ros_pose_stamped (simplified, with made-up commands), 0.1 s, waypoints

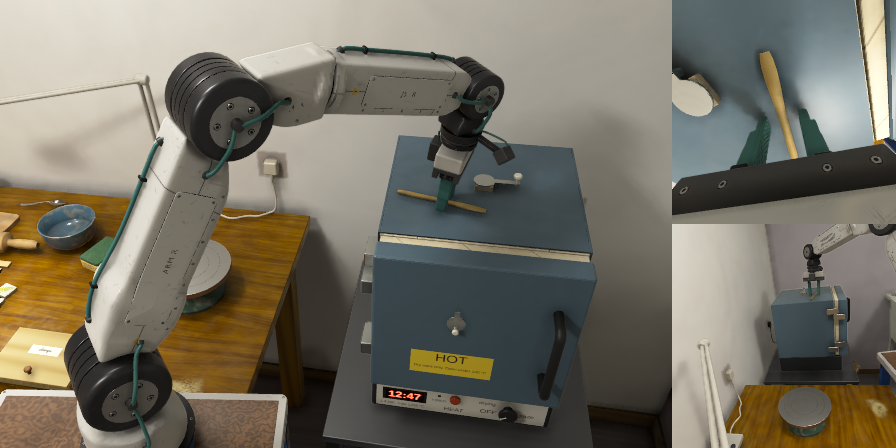R 593 -542 365, 4 10 -99, -93 36 0, 36. Camera -378 -392 1057, 79 4 -61, 4 -100 -2
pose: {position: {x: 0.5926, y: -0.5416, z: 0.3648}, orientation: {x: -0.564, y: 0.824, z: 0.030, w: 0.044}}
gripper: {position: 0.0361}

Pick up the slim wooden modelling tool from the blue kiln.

pose: {position: {x: 0.5925, y: -0.5416, z: 0.3652}, orientation: {x: -0.560, y: 0.827, z: 0.029, w: 0.044}}
gripper: {position: 0.0000}
